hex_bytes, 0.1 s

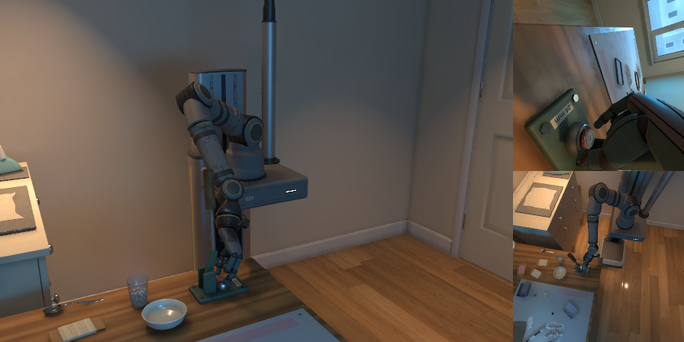R -85 593 1082, -39 90 -20, 46 0 -89, 22, tips 13 16 104, 13 63 105, 6 37 59. Camera 636, 0 28 96, 100 0 0

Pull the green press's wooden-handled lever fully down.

8288077908008008009A5800800800800800800800800800
